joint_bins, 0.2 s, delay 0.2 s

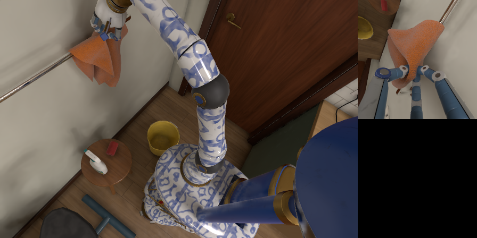R joints 4 17 -5 59 6 75 -9, 617 -57 1316, 50 0 -87, 87 0 50, 4, tips 0 -19 145, 6 0 147, -5 0 147. Torso joints 547. Camera 154 325 1810, 12 -48 -87, -81 -56 20

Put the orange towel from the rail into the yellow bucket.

129 109 125 149 123 139 132 27 128 128 127 128 128 128 128 128 128 128
